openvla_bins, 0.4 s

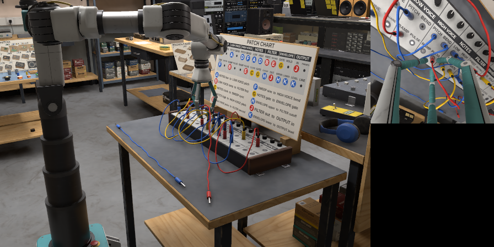R 72 -40 1575, 2 94 34, 61 25 -75, 27, tips 0 -20 200, 17 10 199, -17 10 199. Base. Camera 607, -2 -94 -34

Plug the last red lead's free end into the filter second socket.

120 82 83 126 132 128 37 128 128 128 127 127 128 128 128 128 128 128 128
